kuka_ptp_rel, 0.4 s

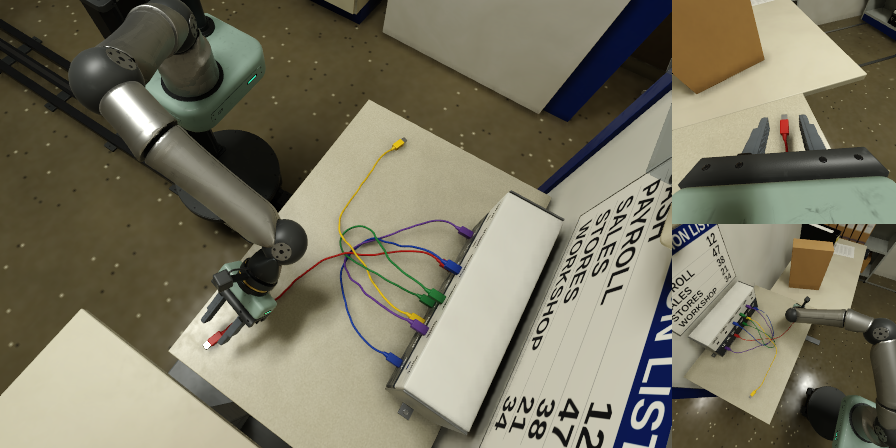R joints 57 58 50 80 82 -85 120, 539 -464 839, -19 -78 -59, -97 24 0, 42. Torso joints 384. Base. Camera 758 -433 1569, -19 34 -92, 83 55 3

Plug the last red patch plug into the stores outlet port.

PTP_REL {A1 -0.99, A2 2.71, A3 -1.87, A4 -2.14, A5 -0.74, A6 -0.18, A7 1.65}
GRIP(25.4)
